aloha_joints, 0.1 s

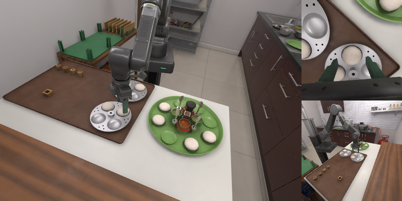R joints 8 51 78 0 51 54, 600 -141 63, 0 0 -100, 88 47 0, 66. Torso joints 423. Base. Camera 1092 -43 552, -74 4 -67, -4 99 10
[0.138, 0.894, 1.355, -0.001, 0.891, 0.945, 0.60, 0.423, 0.000, 0.000, 0.000]

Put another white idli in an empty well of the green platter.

[0.136, 0.903, 1.355, -0.001, 0.883, 0.946, 0.60, 0.423, 0.000, 0.000, 0.000]
